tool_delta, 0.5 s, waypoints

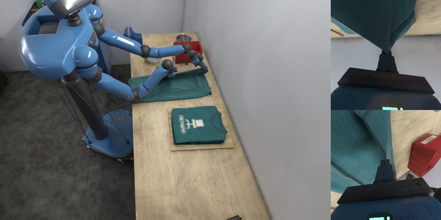R 87 1014 1081, 23 83 51, -11 -50 86, 2. L 350 1005 1141, 74 62 -27, 34 0 94, 2. Base. Camera 1991, 2 81 58, 100 -3 0

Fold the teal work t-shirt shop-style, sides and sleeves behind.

R499471505499500500498 L506477524496500496498 B500500500
